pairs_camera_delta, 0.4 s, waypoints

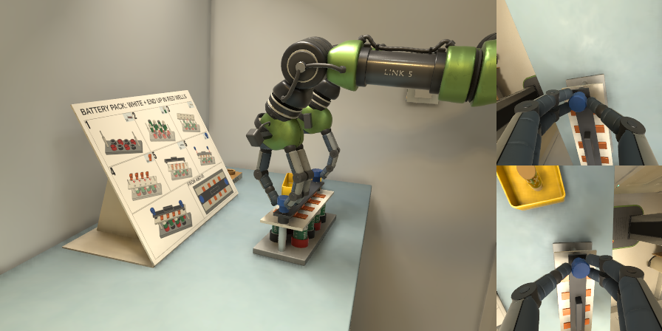R 152 11 909, 12 97 20, 94 -5 -34, 21, tips 0 -20 146, 12 18 147, -12 18 147. L 62 56 718, 9 99 14, -75 -3 66, 20, tips 0 19 146, 12 -18 147, -12 -18 147. Base. Camera 348, 4 -97 -25

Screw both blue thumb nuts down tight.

R: position x=+2 y=+0 z=+1 rotation rx=-2.2 ry=+53.5 rz=+14.1 grip=-16 thumb thumb_x=+0 thumb_y=+8 thumb_z=-3 index index_x=+0 index_y=-5 index_z=-1 middle middle_x=+0 middle_y=-6 middle_z=-2 | L: position x=+2 y=+1 z=+0 rotation rx=-2.3 ry=+53.2 rz=+13.4 grip=-16 thumb thumb_x=+0 thumb_y=-9 thumb_z=-4 index index_x=+0 index_y=+5 index_z=-2 middle middle_x=+0 middle_y=+7 middle_z=-3 | base forward=+0 left=+0 turn_left=+0.0
